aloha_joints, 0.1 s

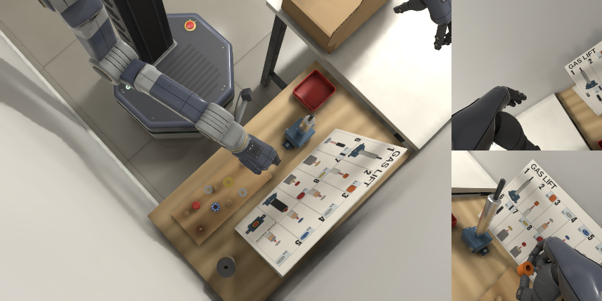R joints 6 15 -15 83 8 -58 -7, 544 -129 144, 3 1 -100, 97 25 4, 10, tips 17 29 107, 18 63 108, 6 45 62, -10 42 56, -22 42 51. L joints 3 54 12 81 -2 -98 -14, 618 274 405, 0 0 -100, -100 0 0, 96, tips 15 12 123, 21 -106 124, 4 -106 125, -13 -107 122, -28 -104 102. Torso joints 685. Camera 613 -333 1351, -12 13 -98, 73 68 0
[0.051, 0.941, 0.205, 1.415, -0.030, -1.710, -0.241, 1.00, 0.015, 0.012, 0.123, 0.021, -0.106, 0.124, 0.004, -0.106, 0.125, -0.013, -0.107, 0.122, -0.028, -0.104, 0.102, 0.112, 0.257, -0.264, 1.448, 0.147, -1.017, -0.118, 0.10, 0.017, 0.029, 0.107, 0.018, 0.063, 0.108, 0.006, 0.045, 0.062, -0.010, 0.042, 0.056, -0.022, 0.042, 0.051, 0.685]

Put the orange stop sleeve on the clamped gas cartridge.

[0.051, 0.941, 0.205, 1.415, -0.030, -1.710, -0.242, 1.00, 0.015, 0.012, 0.123, 0.021, -0.106, 0.124, 0.004, -0.106, 0.125, -0.013, -0.107, 0.122, -0.028, -0.104, 0.102, 0.013, 0.340, -0.292, 1.501, 0.043, -1.151, 0.091, 0.00, 0.018, 0.033, 0.104, 0.019, 0.057, 0.105, 0.006, 0.044, 0.063, -0.011, 0.042, 0.056, -0.022, 0.042, 0.051, 0.685]
